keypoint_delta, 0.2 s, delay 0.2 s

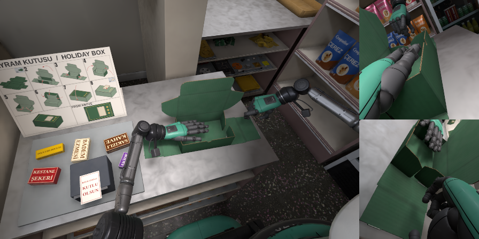R 364 642 473, -9 100 4, -99 -9 -12, 31, tips 16 15 107, 16 78 107, 6 44 74, -10 40 66, -21 39 60. L 74 691 370, 47 88 -2, -82 43 -37, 30, tips 58 -103 74, 27 -144 97, 4 -153 102, -18 -145 98, -40 -123 85. Base. Camera 696, 4 81 58, 100 -5 0

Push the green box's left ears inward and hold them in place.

R505548507507501490498501490t499500500i499500500m500500501r500499499l500500499 L498521496511496499503498496t498500501i500500500r500501500l500499499 B500500500
